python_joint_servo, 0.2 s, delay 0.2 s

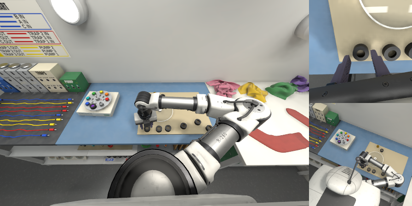R joints 64 94 -96 142 -92 83 -112, 536 34 49, 0 0 -100, 18 -98 0, 44. Torso joints 634. Base. Head -2 50. Camera 247 -2 601, 64 -2 -76, -3 -100 0
arm.servo_j([1.122, 1.646, -1.672, 2.484, -1.602, 1.450, -1.957])
arm.gripper.move(0.044)
torso.move(0.634)
base.move(0.000, 0.000, 0.000)
head.move(-0.033, 0.870)

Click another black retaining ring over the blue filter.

arm.servo_j([1.116, 1.635, -1.707, 2.483, -1.636, 1.438, -1.949])
head.move(-0.032, 0.869)
